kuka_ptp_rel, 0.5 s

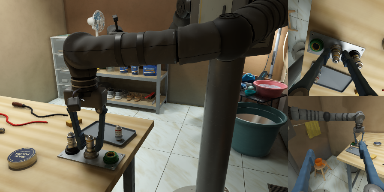R joints -6 41 21 116 -83 99 -94, 381 -250 257, 14 99 -7, 99 -14 2, 124. L joints 75 22 -83 59 -134 102 58, 662 178 42, 0 0 -100, 80 -60 0, 32. Camera 766 719 380, -42 -84 -35, -90 44 0

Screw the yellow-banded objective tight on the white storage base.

L: PTP_REL {A1 0.03, A2 0.15, A3 -0.09, A4 0.06, A5 0.47, A6 -0.35, A7 1.19}
L: GRIP(19.8)
